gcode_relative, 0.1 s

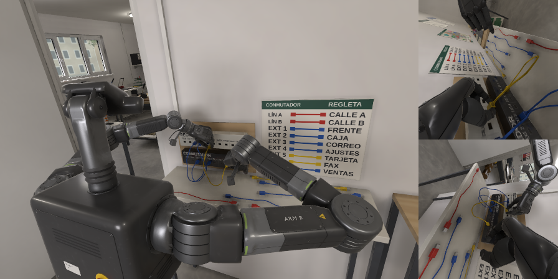R 460 -201 1025, 60 -22 -77, 34 94 0, 9, tips 15 30 124, 16 64 125, 6 43 74, -10 40 66, -22 39 60. L 616 4 1048, 60 -1 -80, 1 100 -1, 2, tips 16 -35 124, 16 -59 126, 7 -45 64, -10 -43 57, -22 -41 52. Base. Camera -257 -414 1456, 84 40 -36, 39 -92 -10

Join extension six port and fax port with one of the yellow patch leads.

T1 G91 G1 X0.0 Y0.0 Z0.0 A0.0 B0.0 C0.0 S9.0
T2 G91 G1 X2.9 Y-0.8 Z-0.5 A0.0 B0.0 C0.0 S0.0
T2 M100 (thumb) 0.0 -1.5 -0.5
T2 M100 (index) 0.5 1.1 -0.5
T2 M100 (ring) -0.9 -1.0 -0.9
